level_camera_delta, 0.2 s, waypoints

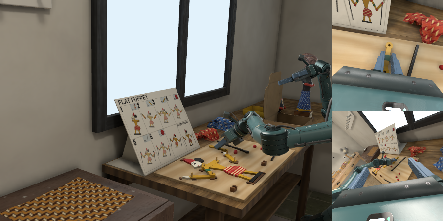R 585 195 1664, -90 29 -33, -20 40 89, 110. L 255 484 1502, -55 70 45, 63 0 78, 17. Base. Camera 514, 1 22 98, 100 -4 0

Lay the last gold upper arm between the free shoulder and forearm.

L500478497500500500483 B500500500
